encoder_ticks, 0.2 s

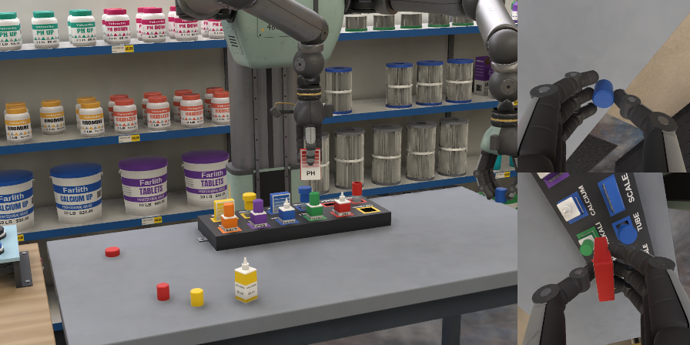R joints 96 6 -114 131 -68 -10 52, 269 -20 181, 1 0 -100, -94 34 0, 11, tips 0 -15 144, 23 14 146, 0 14 146, -23 14 146. L joints 87 32 -108 65 -71 6 -28, 614 288 149, 1 -1 -100, 89 46 0, 20, tips 0 19 145, 23 -15 146, 0 -18 148, -23 -15 146. Torso joints 914. Base. Camera 1908 -711 608, -92 31 -25, 33 94 -3
3142,2116,755,3538,1274,1933,2636,11,0,-15,144,23,14,146,0,14,146,-23,14,146,3033,2417,820,2788,1244,2115,1724,20,0,19,145,23,-15,146,0,-18,148,-23,-15,146,914,0,0,2048

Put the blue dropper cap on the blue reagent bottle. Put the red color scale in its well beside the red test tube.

3130,1988,763,3483,1281,1940,2542,0,0,23,120,23,-10,134,0,-10,134,-23,-10,134,3031,2416,819,2786,1245,2115,1723,5,0,17,144,23,-15,147,0,-14,146,-23,-15,147,916,0,0,2048
